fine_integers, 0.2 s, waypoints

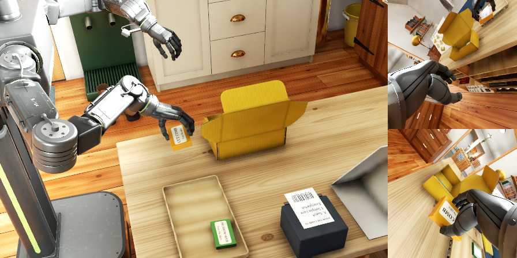R 471 -278 100, 16 -19 -97, 99 3 16, 53, tips 13 7 104, 18 72 106, 3 73 105, -11 73 102, -23 69 92. L 506 85 155, 26 -5 -96, -62 76 -21, 31, tips 12 -17 104, 18 -60 105, 3 -61 105, -11 -61 102, -23 -62 92. Base. Camera 380 -1275 896, 11 78 -62, 98 -19 -7
47087,-27817,9992,20322,20574,-321,5304,1292,701,10440,1808,7249,10563,311,7281,10547,-1072,7297,10227,-2323,6882,9157,50618,8519,15522,-9930,27250,-2010,3053,1224,-1747,10411,1795,-6037,10549,298,-6084,10490,-1087,-6083,10233,-2312,-6247,9177,0,0,0

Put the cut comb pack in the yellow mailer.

51619,-24293,10548,20312,20760,-424,3806,1244,2608,10239,1785,6206,10533,322,6659,10488,-999,7047,10219,-2329,6871,9158,50620,8527,15538,-9924,27247,-2022,3007,1228,-1706,10388,1798,-6031,10551,295,-6088,10487,-1084,-6088,10230,-2304,-6223,9178,-21,-3,3
